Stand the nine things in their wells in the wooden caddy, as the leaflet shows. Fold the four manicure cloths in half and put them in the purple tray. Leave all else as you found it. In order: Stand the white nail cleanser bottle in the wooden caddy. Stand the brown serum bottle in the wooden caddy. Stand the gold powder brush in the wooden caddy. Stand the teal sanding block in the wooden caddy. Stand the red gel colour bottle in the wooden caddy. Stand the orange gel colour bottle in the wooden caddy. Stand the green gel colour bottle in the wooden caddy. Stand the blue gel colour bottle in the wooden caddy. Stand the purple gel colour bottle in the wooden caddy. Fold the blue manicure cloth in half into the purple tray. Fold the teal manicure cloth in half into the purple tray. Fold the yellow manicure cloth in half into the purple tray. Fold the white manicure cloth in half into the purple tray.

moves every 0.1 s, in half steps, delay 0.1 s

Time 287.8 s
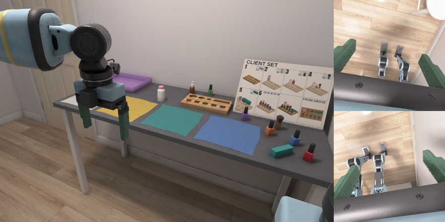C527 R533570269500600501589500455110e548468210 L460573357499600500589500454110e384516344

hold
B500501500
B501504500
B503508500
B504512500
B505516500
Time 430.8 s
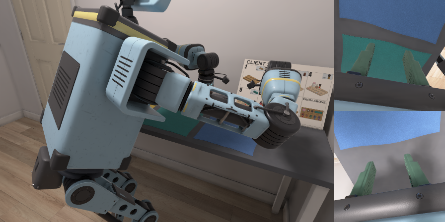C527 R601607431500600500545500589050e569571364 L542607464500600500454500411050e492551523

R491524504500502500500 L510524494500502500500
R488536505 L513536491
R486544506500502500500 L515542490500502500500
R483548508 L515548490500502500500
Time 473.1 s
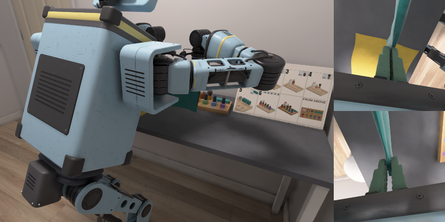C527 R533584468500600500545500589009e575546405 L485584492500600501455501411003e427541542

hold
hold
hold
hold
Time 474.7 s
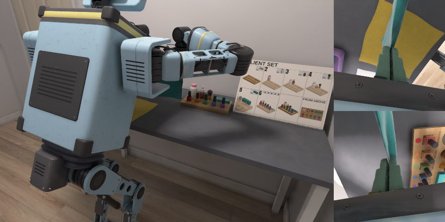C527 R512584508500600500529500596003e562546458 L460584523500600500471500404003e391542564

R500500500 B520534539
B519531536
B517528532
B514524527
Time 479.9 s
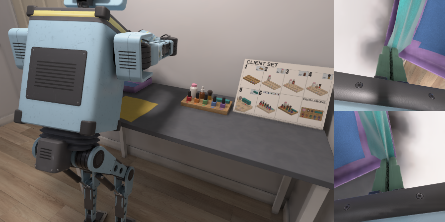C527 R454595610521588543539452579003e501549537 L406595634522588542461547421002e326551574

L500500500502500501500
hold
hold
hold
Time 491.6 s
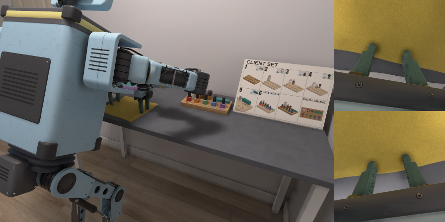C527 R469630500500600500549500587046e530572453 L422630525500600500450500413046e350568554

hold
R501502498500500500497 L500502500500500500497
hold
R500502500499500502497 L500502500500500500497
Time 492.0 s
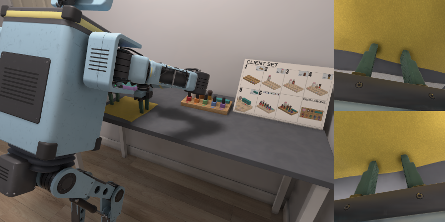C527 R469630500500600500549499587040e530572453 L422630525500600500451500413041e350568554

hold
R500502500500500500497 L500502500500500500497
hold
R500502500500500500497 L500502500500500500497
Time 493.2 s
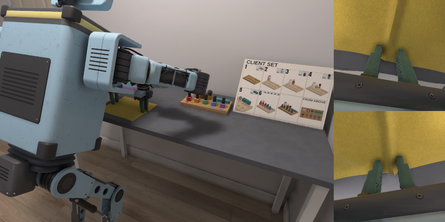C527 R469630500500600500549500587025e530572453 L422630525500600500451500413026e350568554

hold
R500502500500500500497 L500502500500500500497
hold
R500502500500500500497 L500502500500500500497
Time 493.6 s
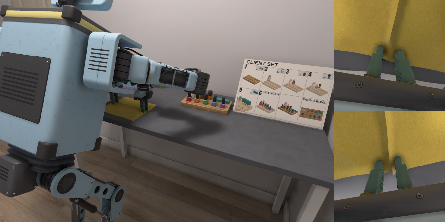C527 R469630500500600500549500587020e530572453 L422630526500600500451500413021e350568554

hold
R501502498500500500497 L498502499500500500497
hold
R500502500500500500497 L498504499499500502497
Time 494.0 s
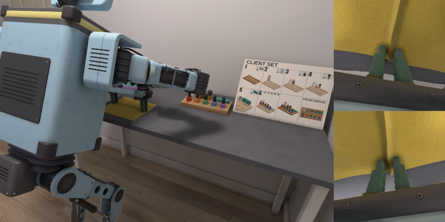C527 R469630500500600501549499587015e530572453 L422630526501600500451500413016e350568554

hold
R501502498498500499497 L500502500500500500497
hold
R500502500500500500497 L498504499500500500497
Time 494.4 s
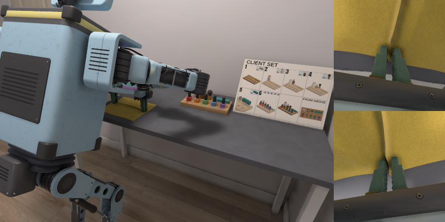C527 R469630500500600500549500587009e530572453 L422630526500600500451500413011e350568554

hold
R501502498499500502497 L498504499499500502497
hold
hold
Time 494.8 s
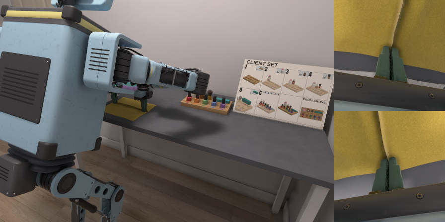C527 R469630500500600501549500587002e530572453 L422630526500600500451500413003e350568554

R501502498498500499507
hold
L498504499500500500507
hold
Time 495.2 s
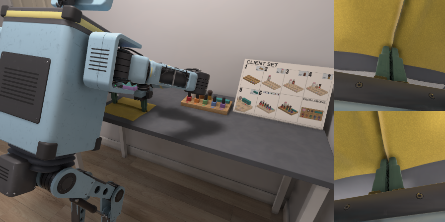C527 R469630500500600500549500587003e530572453 L422630526501600500451500413003e350568554

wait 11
R500500500500500500492 L498500499499500502492
R500496500 L498496499
R502488499 L500488500
R502480499 L500480500
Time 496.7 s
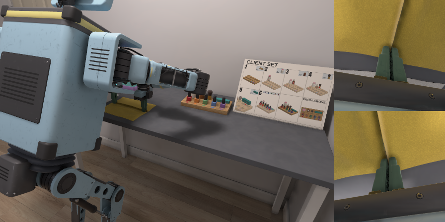C527 R469629500499600500549500587002e530572453 L422629525500600500451500413003e350567554

R500470500 L500470500
R500462500 L499462502
R502454501 L499454502
R500448500 L500448500
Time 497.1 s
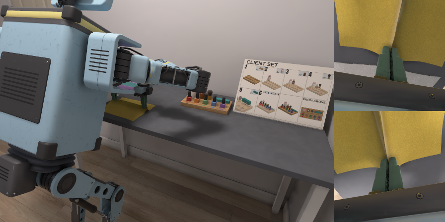C527 R469622500499600500549500587002e531568454 L422622525500600500451500413003e350563555

R500444500e503466513 L500444500
R500444500 L500442500
R502440501 L500440500e503462505
R502438501499500498500 L500438500
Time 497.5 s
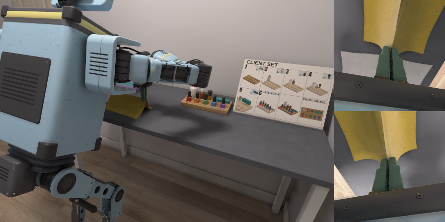C527 R469610500499600500549500587002e532561456 L422610525500600500451500413003e351556556

R500438500 L500436500
R500440500 L498438499
R500442500 L500442500
R500446500 L500446500
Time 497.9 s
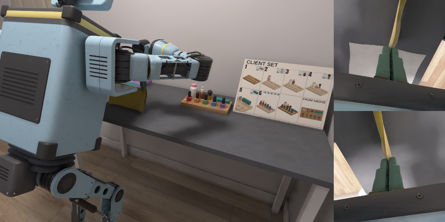C527 R469597500500600500549500587002e532556457 L422597526500600500451500413003e351550557

R502452501e501460504 L500452500
R502458501e502448501 L500458500
R500468500 L500468500
R500478500 L500476500
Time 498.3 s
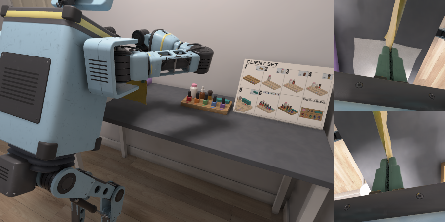C527 R469587500500600500549500587002e532547458 L422587525500600500451500413003e352545557

R500488500 L500488500
hold
hold
hold
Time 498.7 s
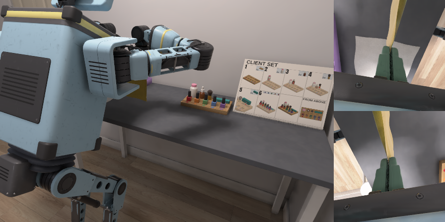C527 R469583500500600500549500587002e532545459 L422583525500600500451500413003e353543557

hold
B504500503
B515501512
B530502524
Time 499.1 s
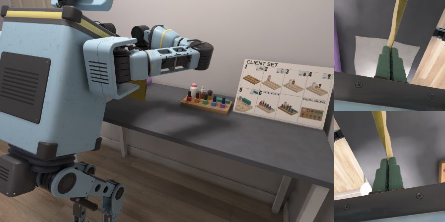C527 R469583501500600500549500587002e532545460 L422583526500600500451500413003e353543557

B544503535
R504504509 B551503540
B550503540
B541503533
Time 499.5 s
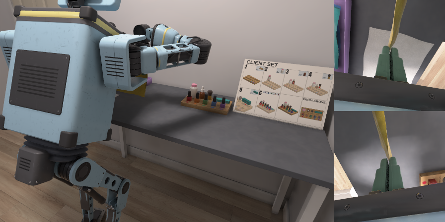C527 R468584528500600500539500592002e535545498 L419584548500600500461500408003e345543572

B528502523
hold
hold
hold
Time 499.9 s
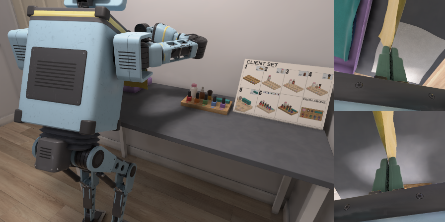C527 R466584542500600499534501594002e535545511 L415584559500600499466499406003e342543577

hold
hold
hold
hold
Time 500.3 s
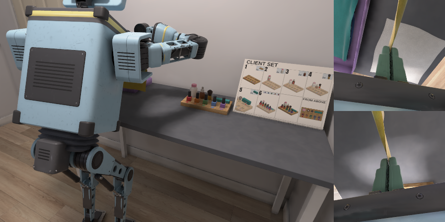C527 R466583540500600500534500594002e535545510 L415584557500600500466500406003e342543576

hold
hold
hold
hold
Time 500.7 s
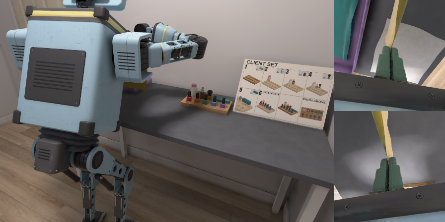C527 R466583540500600500534500594002e535545510 L415584557500600500466500406003e342543576

hold
hold
L500500500
hold
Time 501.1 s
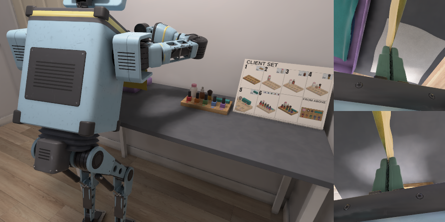C527 R466583540500600500534500594002e535545510 L415584557500600500466500406003e342543576

hold
hold
hold
hold
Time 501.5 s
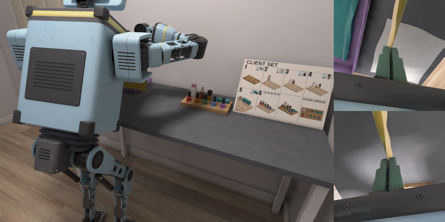C527 R466583540500600500534500594002e535545510 L416584557500600500466500406003e342543576

hold
hold
R497500518502498499500 L497500520502498499500
R493500540507496498500 L494500544507496498500
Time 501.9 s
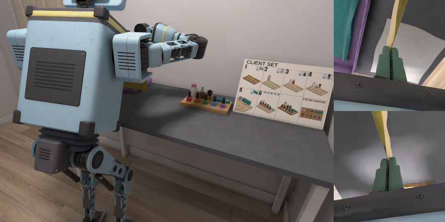C527 R466583541500600500534500594002e535545511 L416584557500600500466500406003e341543576

R489502561509500496500 L492500568509498496500
R489502576512504495500 L489500584512504495500
R488500582514504495500 L490500590514506495500
R488498582516504496500 L490500590514504495500
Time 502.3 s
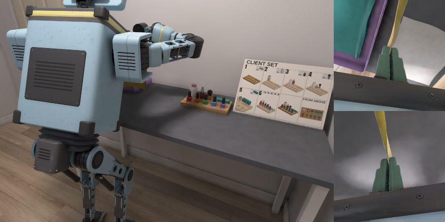C527 R464584555503600507534493594002e529545517 L414584573503600507465508407003e336544576

R488500580514504495500 L490500589514504495500
R488500580514504495500e467490530 L489500586514504495500e478494496
R488500580514506494500e465488530 L489500584514504495500
R489498578514506494500e463494529 L489498584514504495500
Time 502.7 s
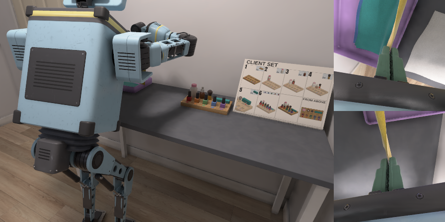C527 R462584570506599515537484592002e523544522 L412584590506599515463517409003e333544575

R488500575514504495500e464492525 L490498582514504495500
R488500573514504495500e465494523 L492498581514504495500
R491498572512504495500e462496525 L492500581512504495500
R491502570512504495500e463498523 L491502578512504495500
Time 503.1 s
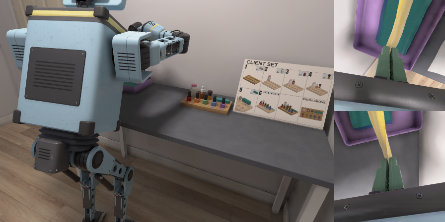C527 R459583587510597524539474588002e515542528 L410583608510597524461526412003e331543575

R489500572512504495500 L491500576512504495500
R489500570512504495500 L492498575512504495500
R490504566512504493500 L492504575512504495500
R491510562514504494500 L494508569514502494500
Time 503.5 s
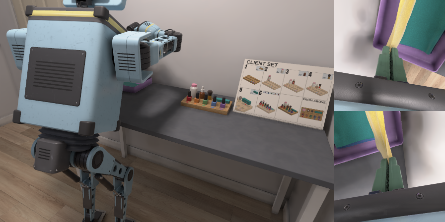C527 R456584604515594532541465584002e503542535 L408584627515594531459535416003e332545575

R494526546514504494500 L494526550514502494500
R496544528514502494500 L496542530514502494500
R499542512512500495500 L498542514512500493500
R501532502507500496500 L501530502510500494500
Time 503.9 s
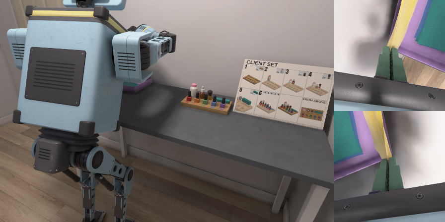C527 R455589612520590539540456580002e499545537 L407589636520590539459544420003e330549575

R502516499 L501516498
hold
L500500500
hold
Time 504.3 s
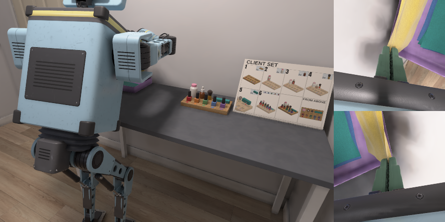C527 R455593612522588542540452579002e499547536 L407593636522588543460548422003e328552574

hold
hold
hold
hold
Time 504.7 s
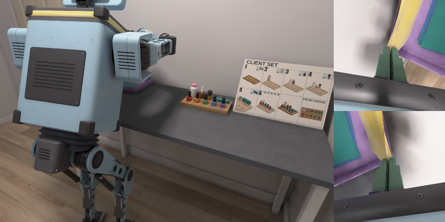C527 R455593612521588542540453579002e499547536 L407593636522588543460548422003e328552574

hold
hold
hold
hold
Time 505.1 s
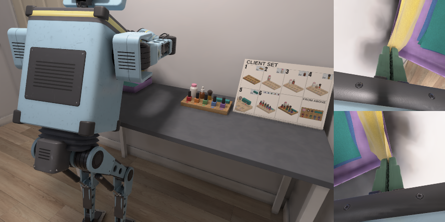C527 R455593612521588542540453579002e499547536 L407593636522588543460548422003e328552574

hold
hold
hold
R499508496 L497506495
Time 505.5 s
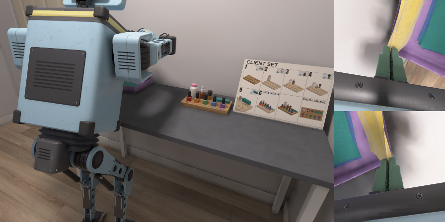C527 R455593612521588542540453579002e499547536 L407593636522588543460548422003e328552574

R495514488 L494512490
R493520481e507504498 L490520485
R490524476 L487526478
R488528476 L486528475
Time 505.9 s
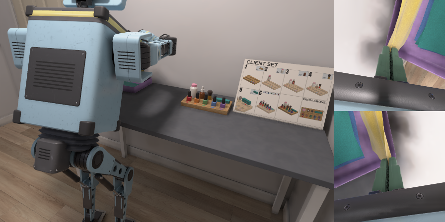C527 R453597609521588543540452579002e500549536 L405596634522588543460548422003e325554573

R488528476 L486528475
R488528474 L488528476e479504492
R490528475 L488528476
R488528474 L486526477
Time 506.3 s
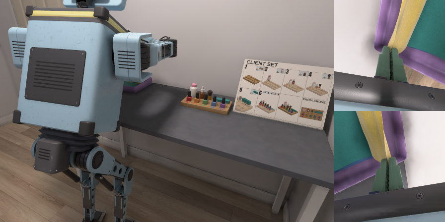C527 R451602605522588542540452579002e501551536 L403602629522588543460548422003e321556572

R488528474500500500500 L486530475
R488526476 L487526478
R488528476 L488528476
R488528474 L486528477
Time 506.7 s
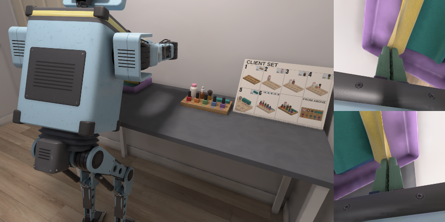C527 R448608599521588543540452578002e502555535 L400608623522588543460548422003e317558570

R488526474 L486528475
R488526476 L486528475
R488528476 L486528475
R488528474 L488528476
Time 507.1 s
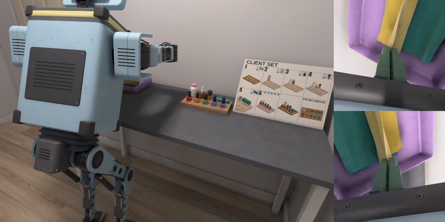C527 R445615593521588543540452578002e501559535 L397615617522588543460548422003e312562567

R488528474e498510499 L487526478
R488526476 L486526477
R490526476 L487526478
R491522481 L491522481
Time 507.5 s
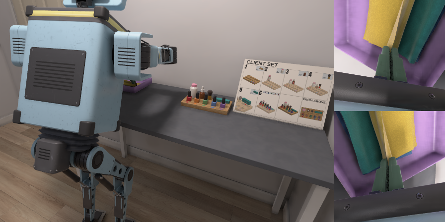C527 R442621588522588543540452578002e501562534 L394620612522588543460548422003e309564565

R494516486 L492518485
R498508493
hold
hold
